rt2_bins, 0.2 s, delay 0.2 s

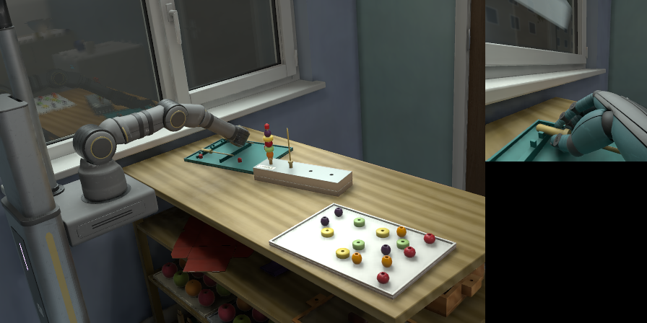R 675 208 28, -5 80 -60, 93 25 26, 6, tips 13 29 105, 20 49 105, 5 47 106. Base. Camera -473 -1511 746, 53 76 -37, 79 -60 -12

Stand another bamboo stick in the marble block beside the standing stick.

0 125 109 146 122 127 126 255 128 128 128 128 128 128 128 128 128 128 128 128
